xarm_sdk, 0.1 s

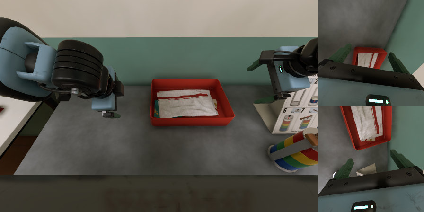R 475 -327 280, 45 3 -89, 89 7 45, 109. L 439 146 247, 46 4 -89, 88 7 46, 109. Base. Head 0 52. Camera 161 0 561, 62 0 -79, 0 -100 0
right.set_servo_cartesian([474.9, -327.0, 280.3, 153.0, 0.0, 94.4])
right.set_gripper_position(840)
left.set_servo_cartesian([438.8, 145.8, 247.3, 152.5, 0.1, 94.7])
left.set_gripper_position(842)
base.move(0.0, 0.0, 0.0)
head.move(0.0, 51.9)

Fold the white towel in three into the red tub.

right.set_servo_cartesian([474.9, -330.0, 286.3, 153.1, 0.1, 94.3])
left.set_servo_cartesian([437.8, 158.8, 250.3, 152.6, 0.0, 94.8])
base.move(-0.1, 0.1, 0.0)
